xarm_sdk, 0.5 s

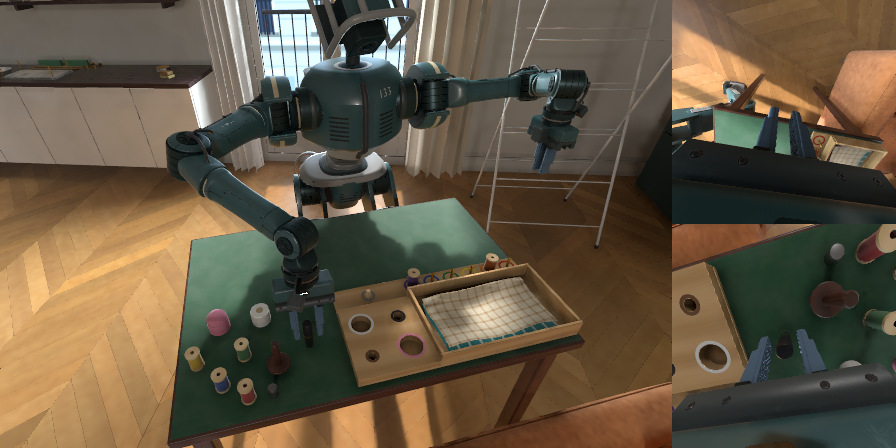R 569 -239 49, 20 -1 -98, -1 -100 1, 35. L 320 424 184, 1 1 -100, 100 1 1, 16. Base. Camera 1037 -274 666, -78 16 -61, 23 97 -3
right.set_servo_cartesian([568.5, -238.5, 49.2, 179.6, -11.5, -0.6])
right.set_gripper_position(270)
left.set_servo_cartesian([319.6, 423.9, 184.5, 179.4, -0.4, 90.4])
left.set_gripper_position(123)
base.move(0.0, 0.0, 0.0)

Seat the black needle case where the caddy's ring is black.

right.set_servo_cartesian([568.2, -238.9, 49.1, 179.6, -11.5, -0.6])
right.set_gripper_position(205)
base.move(0.1, -0.1, 0.0)
